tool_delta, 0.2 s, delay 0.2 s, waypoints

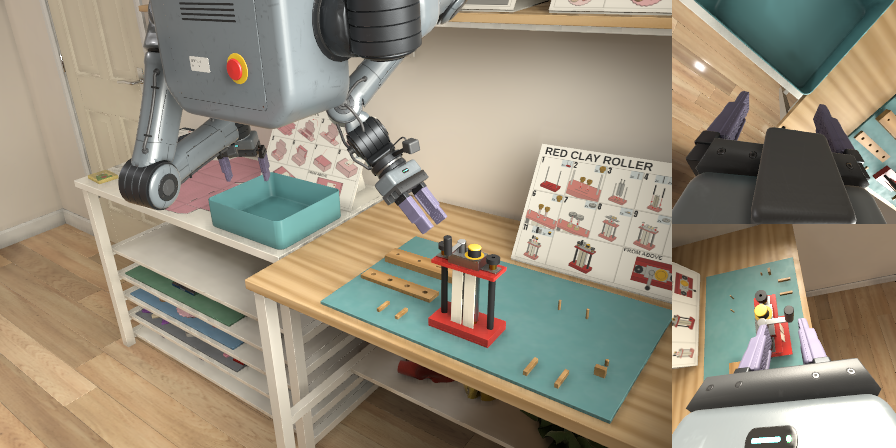R 150 519 1082, 54 70 -46, -65 0 -76, 40. L -273 557 1511, 6 97 25, 98 -2 -19, 94. Base. Camera 783, -3 43 90, 100 7 0

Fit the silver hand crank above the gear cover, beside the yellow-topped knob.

R499470451500500499500 L500500500 B500500500
